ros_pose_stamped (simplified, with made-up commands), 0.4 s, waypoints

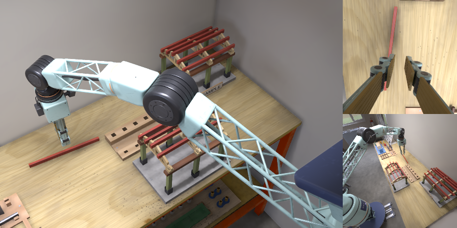R 954 449 122, -1 -2 -100, -99 12 1, 26. Base. Camera -61 730 1379, 52 -41 -75, -60 -80 3
pose: {position: {x: 0.9537, y: 0.4495, z: 0.1215}, orientation: {x: 0.664, y: -0.748, z: 0.001, w: 0.011}}
gripper: {position: 0.0257}
base: {forward: 0.0000, left: 0.0000, turn_left: 0.000}

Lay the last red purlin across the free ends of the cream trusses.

pose: {position: {x: 0.9902, y: 0.4831, z: 0.0406}, orientation: {x: 0.657, y: -0.754, z: 0.001, w: -0.002}}
base: {forward: 0.0001, left: 0.0000, turn_left: 0.000}
